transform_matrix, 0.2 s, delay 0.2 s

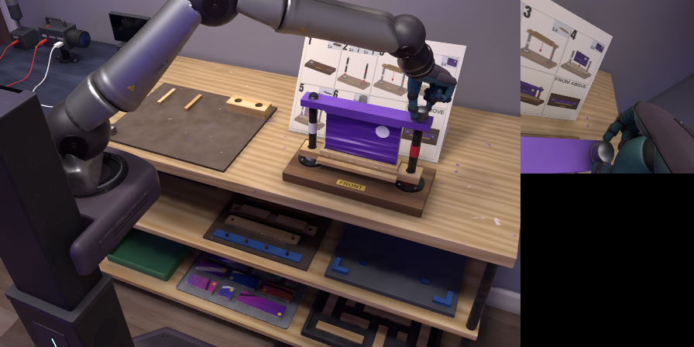R 501 -546 239, 0 0 -100, 87 -49 0, 18, tips 15 24 125, 16 69 125, 7 45 69, -10 42 62, -22 41 55. Base. Camera -499 -653 847, 69 35 -63, 42 -91 -4
matrix: 0.486 0.874 0.003 0.501 0.874 -0.486 -0.001 -0.546 0.001 0.004 -1.000 0.239; gripper: 0.018; thumb: 0.015 0.024 0.125; index: 0.016 0.069 0.125; middle: 0.007 0.045 0.069; ring: -0.010 0.042 0.062; little: -0.022 0.041 0.055
base: 0.000 0.000 0.000

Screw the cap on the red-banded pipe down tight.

matrix: 0.487 0.874 0.002 0.501 0.874 -0.487 -0.001 -0.546 0.000 0.003 -1.000 0.239; gripper: 0.009; thumb: -0.003 0.031 0.125; index: 0.032 0.062 0.124
